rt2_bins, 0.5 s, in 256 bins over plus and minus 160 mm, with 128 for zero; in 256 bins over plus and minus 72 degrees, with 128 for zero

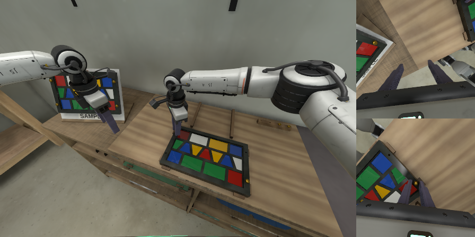R 507 8 50, 0 0 -100, 94 34 0, 24. L 481 286 123, 0 0 -100, -65 -76 0, 82. Base. Head 0 46. Camera 151 0 499, 70 0 -72, 0 -100 0

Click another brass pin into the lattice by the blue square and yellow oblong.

0 133 73 156 128 128 128 194 128 128 128 128 128 128 92 128 128 128 128 128
